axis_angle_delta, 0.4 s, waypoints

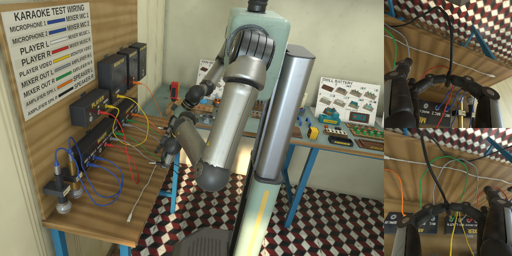R 347 -164 153, 50 8 -86, -22 97 -3, 7, tips 0 -14 129, 23 77 146, 0 10 132, -23 77 146. L 334 77 118, 38 3 -93, -22 97 -6, 7, tips 0 14 129, 23 -76 146, 0 -10 132, -23 -77 146. Base. Camera 174 1013 821, 4 -88 -48, -99 -10 9

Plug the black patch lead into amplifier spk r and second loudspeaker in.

right position: -0.1 0.3 0.1; gripper: 0.0; thumb: 0.0 0.9 -0.5; index: 0.0 0.0 0.0; middle: 0.0 -1.6 -1.0; ring: 0.0 0.0 0.0
left position: 0.0 0.2 0.0; rotation: -0.99 0.03 0.15 0.2; gripper: 0.0; thumb: 0.0 -0.9 -0.5; index: 0.0 0.0 0.1; middle: 0.0 1.6 -1.0; ring: 0.0 0.0 0.0
base: 0.1 -0.9 -0.7
